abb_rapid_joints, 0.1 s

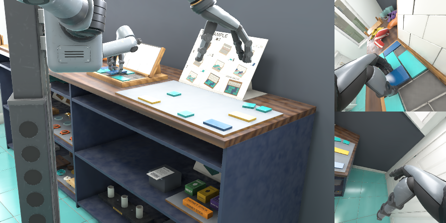R joints 83 133 -79 121 -73 54 -172, 431 -387 333, 0 -1 -100, 100 0 0, 96, tips 17 -13 122, 29 106 123, 6 107 125, -18 107 121. L joints -26 32 31 109 4 -103 93, 211 667 56, 0 -1 -100, 52 -86 1, 44, tips 16 -16 124, 26 -76 125, 6 -77 124, -14 -43 56. Torso joints 677. Base. Camera 113 -1360 528, 17 93 -33, 98 -17 3
T_ROB_R: MoveAbsJ [83.2,133.1,-78.7,121.3,-72.9,54.4,-172.3], vmax, fine, tool0;
T_ROB_R: g_MoveTo 96.0;
T_ROB_R: Set_thumb [16.9,-12.7,121.9];
T_ROB_R: Set_index [29.1,106.0,123.5];
T_ROB_R: Set_middle [5.6,107.0,124.6];
T_ROB_R: Set_ring [-18.0,106.8,121.1];
T_ROB_L: MoveAbsJ [-25.9,32.3,31.2,109.2,4.2,-103.5,92.5], vmax, fine, tool0;
T_ROB_L: g_MoveTo 43.6;
T_ROB_L: Set_thumb [15.9,-16.4,123.9];
T_ROB_L: Set_index [26.2,-76.2,124.7];
T_ROB_L: Set_middle [5.6,-76.7,124.3];
T_ROB_L: Set_ring [-13.6,-43.1,56.3];
Set_torso [677.5];
Set_base [0.0,0.0,0.0];

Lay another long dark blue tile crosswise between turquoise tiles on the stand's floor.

T_ROB_R: Set_thumb [16.8,-12.7,121.9];
T_ROB_L: MoveAbsJ [-25.8,32.2,30.6,108.9,3.4,-103.8,93.1], vmax, fine, tool0;
T_ROB_L: g_MoveTo 28.9;
T_ROB_L: Set_thumb [16.8,-27.6,122.7];
T_ROB_L: Set_index [26.3,-71.1,124.4];
T_ROB_L: Set_middle [5.6,-71.2,123.2];
T_ROB_L: Set_ring [-13.5,-43.2,56.3];
